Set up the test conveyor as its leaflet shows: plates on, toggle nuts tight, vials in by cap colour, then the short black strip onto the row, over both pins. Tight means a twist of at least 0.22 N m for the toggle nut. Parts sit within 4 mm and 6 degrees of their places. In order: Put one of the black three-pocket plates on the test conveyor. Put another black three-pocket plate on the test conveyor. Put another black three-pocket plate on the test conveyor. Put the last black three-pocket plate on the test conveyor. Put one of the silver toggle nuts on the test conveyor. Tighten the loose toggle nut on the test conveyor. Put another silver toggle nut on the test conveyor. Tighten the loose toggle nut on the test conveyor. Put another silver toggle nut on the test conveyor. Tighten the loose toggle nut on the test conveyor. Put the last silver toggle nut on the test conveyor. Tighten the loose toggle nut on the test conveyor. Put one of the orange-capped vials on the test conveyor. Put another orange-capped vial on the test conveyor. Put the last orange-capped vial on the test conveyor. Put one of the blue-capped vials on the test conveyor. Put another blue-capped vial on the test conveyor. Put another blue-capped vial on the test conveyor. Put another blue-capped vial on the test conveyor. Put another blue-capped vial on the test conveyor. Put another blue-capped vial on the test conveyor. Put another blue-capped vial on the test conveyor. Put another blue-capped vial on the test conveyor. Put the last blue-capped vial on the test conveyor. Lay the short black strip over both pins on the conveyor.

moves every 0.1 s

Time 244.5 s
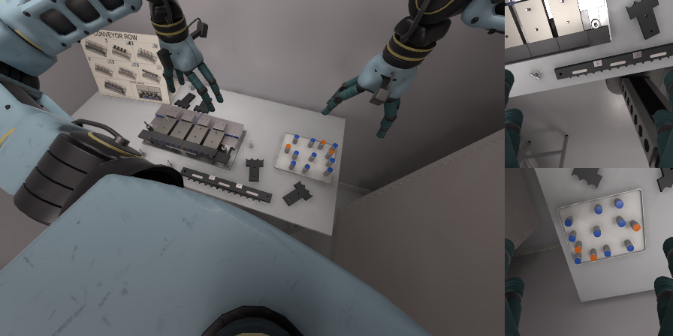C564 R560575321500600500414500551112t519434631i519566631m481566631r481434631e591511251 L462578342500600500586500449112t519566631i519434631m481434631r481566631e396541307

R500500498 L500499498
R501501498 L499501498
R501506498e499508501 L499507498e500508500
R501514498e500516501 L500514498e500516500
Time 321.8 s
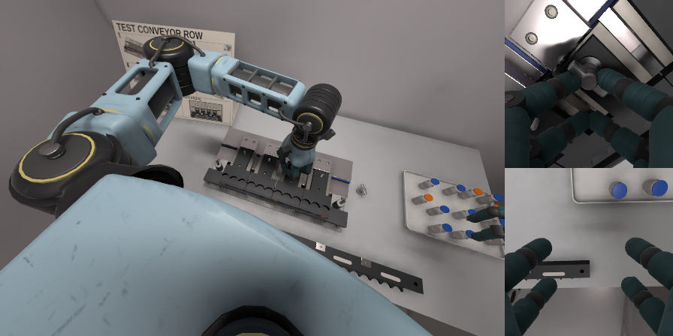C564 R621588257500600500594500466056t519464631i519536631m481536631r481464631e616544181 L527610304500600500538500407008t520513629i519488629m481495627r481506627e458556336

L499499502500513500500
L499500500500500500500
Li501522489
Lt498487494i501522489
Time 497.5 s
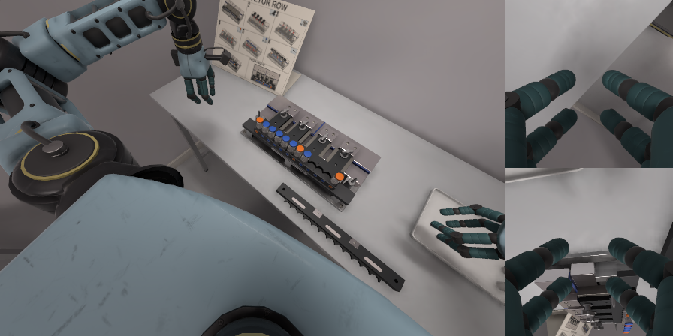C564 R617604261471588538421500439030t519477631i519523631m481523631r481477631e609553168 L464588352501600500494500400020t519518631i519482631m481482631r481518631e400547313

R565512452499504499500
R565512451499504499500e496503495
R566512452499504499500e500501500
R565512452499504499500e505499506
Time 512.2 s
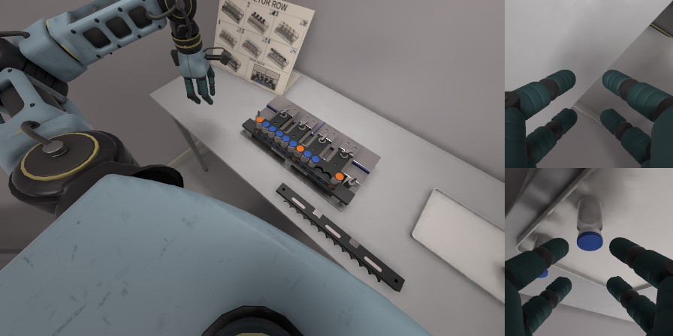C564 R675618239498589546400500496031t519477631i519524631m481523631r481477631e612551174 L464588352500600500494500400020t519518631i519482631m481482631r481518631e399547313

R499511506
hold
R499504500
hold
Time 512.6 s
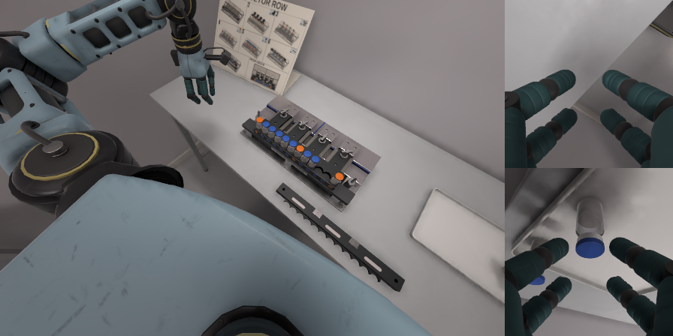C564 R675620240498588547400500496031t519477631i519524631m481523631r481477631e613550175 L464588352500600500494500400020t519518631i519482631m481482631r481518631e399547313

hold
hold
Rt500505500i500494500m500495500r500505500
hold
Rt500505500i500494500m500495500r500505500
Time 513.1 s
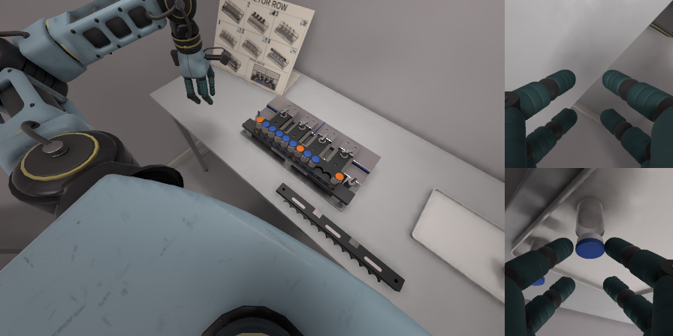C564 R675621240498588547400500496022t519481631i519519631m481519631r481481631e613550175 L464588352500600500494500400020t519518631i519482631m481482631r481518631e399547313

Rt500505500i500494500m500495500r500505500
R499499499t500502500i500498500m500498500r500502500
Rt500505498i500491497m500493498r500507498
Rt500510496i500483493m500486494r500514494
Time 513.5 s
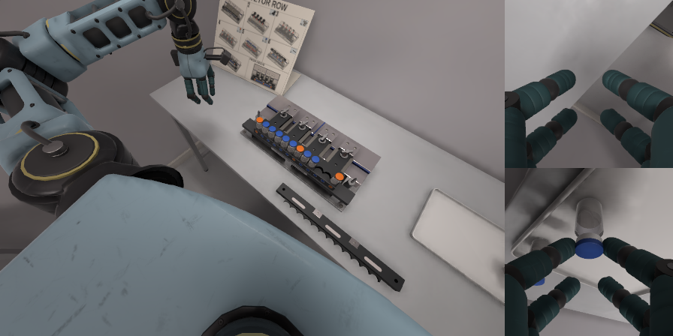C564 R675621240498588547400500496017t519484631i519517631m481514630r481486630e613550175 L464588352500600500494500400020t519518631i519482631m481482631r481518631e399547313

Rt500513494i500478490m500481491r500519491
Rm500486493r500514493
Rt500514494i500478490r500510495
Rt500513495m500491496
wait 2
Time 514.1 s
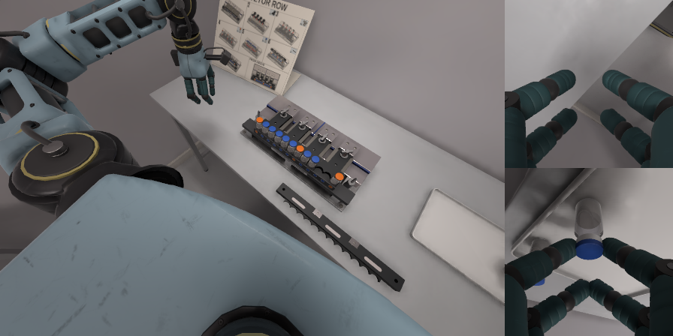C564 R675621240498588547400500496015t519485630i519516631m481506627r481494627e613550175 L464588352500600500494500400020t519518631i519482631m481482631r481518631e399547313

R495485502
R488473506500499501500
R469469516500495501500
R449473526500491500500
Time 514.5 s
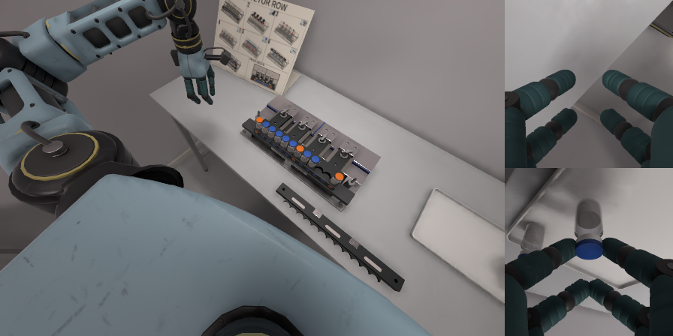C564 R671614242497588547400500495015t519485630i519516631m481506627r481494627e612551172 L464588352500600500494500400020t519518631i519482631m481482631r481518631e399547313

R435477534500488500500
R429479537501487500500
R428481538501487501500
R427481538500486501500
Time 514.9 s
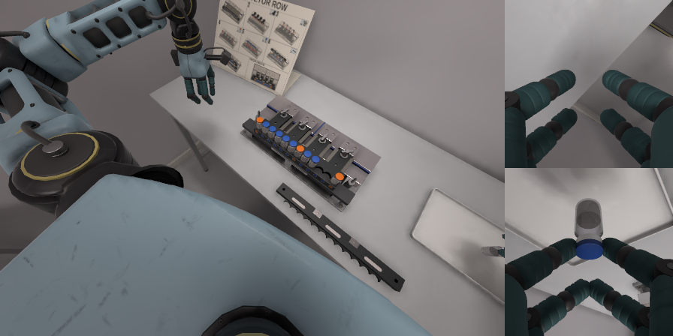C564 R648607254492588546402501481015t519485630i519516631m481506627r481494627e608552167 L464588352500600500494500400020t519518631i519482631m481482631r481518631e400547313

R427481538500486501500
R427481537500486501500
R427481537501487501500
R427481537501487501500
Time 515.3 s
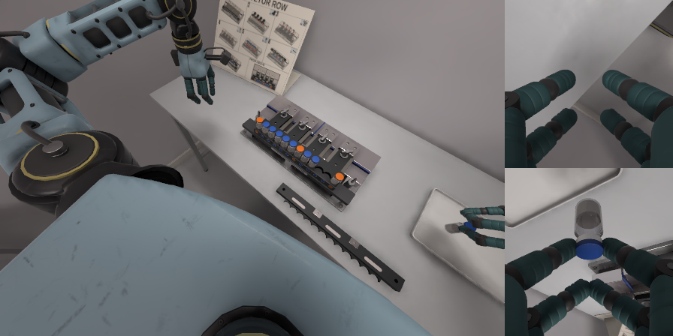C564 R624600267485589544406501466015t519485630i519516631m481506627r481494627e610550170 L464588352500600500494500400020t519518631i519482631m481482631r481518631e400547313

R427482538500486501500
R427482538500486502500
R427482538500486502500e519482546 Le500501500
R427481538501487501500e517476553
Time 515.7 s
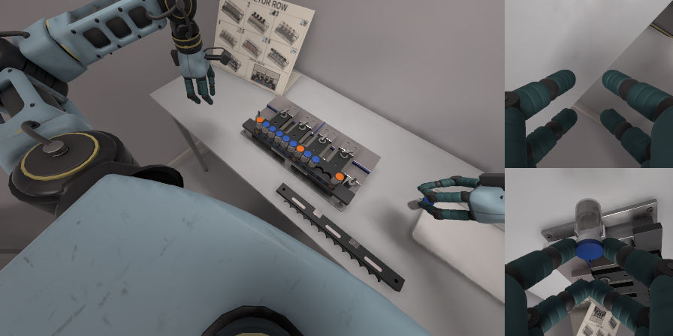C564 R599594281478589540412500452015t519485630i519516631m481506627r481494627e617546182 L464588352500600500494500400020t519518631i519482631m481482631r481518631e400547313

R427481537501487501500
R427483537500487501500
R426487537500487501500
R426491537500486501500
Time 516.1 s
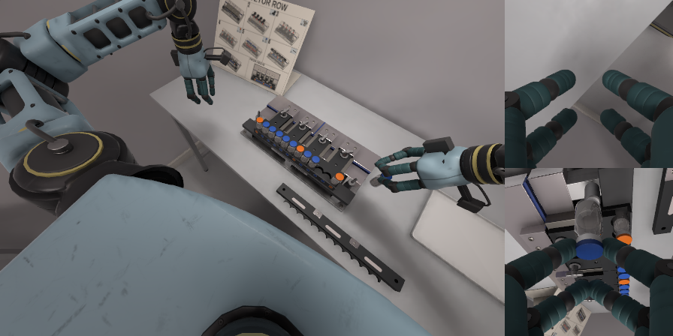C564 R574588294472589536421500439015t519485630i519516631m481506627r481494627e621536204 L464588352500600500494500400020t519518631i519482631m481482631r481518631e400547313

R428496536501487501500
R434501533501488501500e484486569
R450512524501491501500e485492552
R469524514
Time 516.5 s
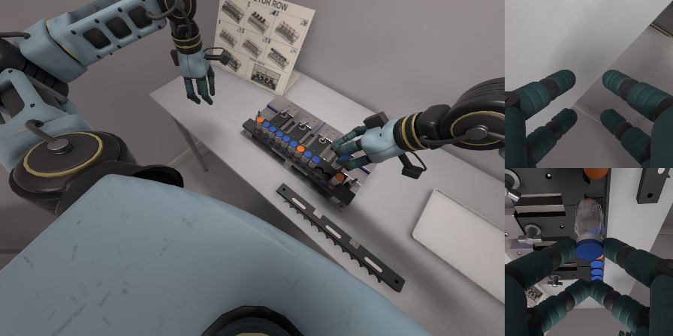C564 R552588305468589532430500428015t519485630i519516631m481506627r481494627e616530227 L464588352500600500494500400020t519518631i519482631m481482631r481518631e400547312

R486531505501497501500
R495530500
R499521498
hold
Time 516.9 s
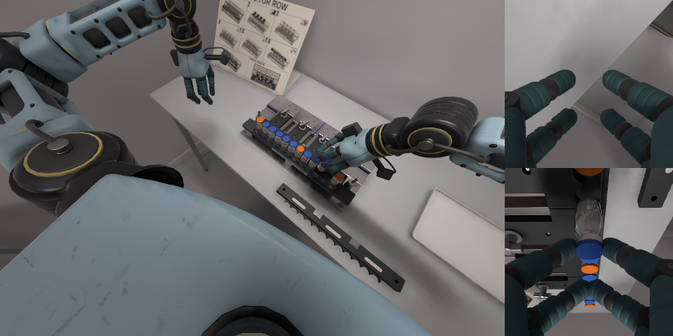C564 R548598307466589531432500427015t519485630i519516631m481506627r481494627e615533232 L464588352500600500494500400020t519518631i519482631m481482631r481518631e400547312

hold
R500501499
Rt500513496i500477490
hold
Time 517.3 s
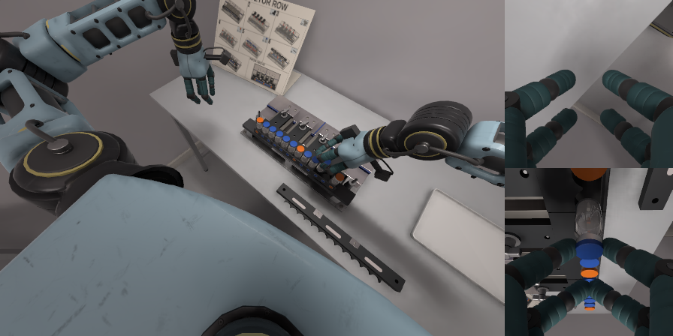C564 R548599307466589531432500427015t519485630i519516631m481506627r481494627e615534232 L464588352501600500494500400020t519518631i519482631m481482631r481518631e400547312

R500502499500500501500
R500503498499500502500
R500505498
R500505499
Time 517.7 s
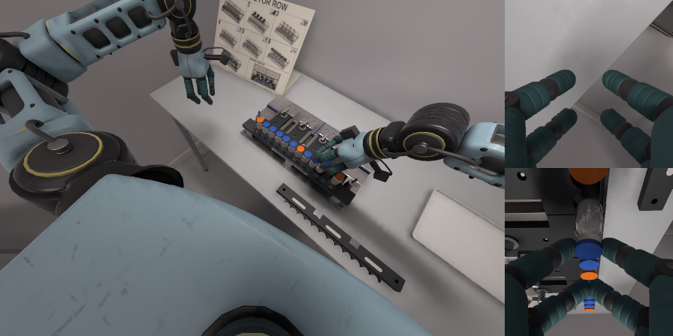C564 R548600307465588531432498427015t519484631i519516631m481506627r481494627e615535232 L464588352501600500494500400020t519518631i519482631m481482631r481518631e400547312

R500506499t500513495i500479490m500492496r500508496
R500505499
R500505498
R501505498
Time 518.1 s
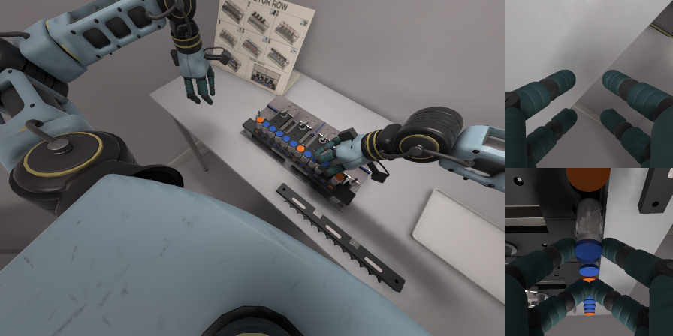C564 R548602307465588530432498427015t519484631i519516631m481506627r481494627e615536233 L464588352501600500494500400020t519518631i519482631m481482631r481518631e400547312

R501506498
R500506499
R500506499
R500505499
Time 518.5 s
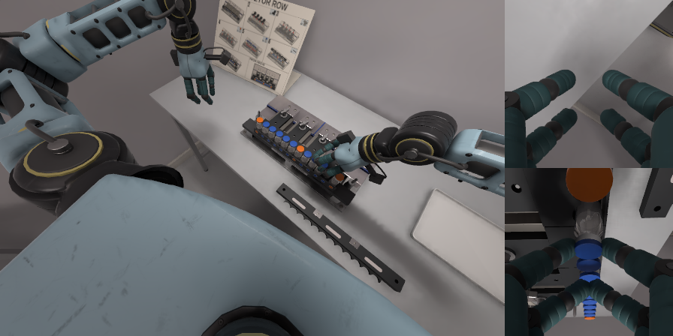C564 R548604307465588531432498427015t519484631i519516631m481506627r481494627e615537233 L464588352501600500494500400020t519518631i519482631m481482631r481518631e400547312

hold
hold
R500499499
hold
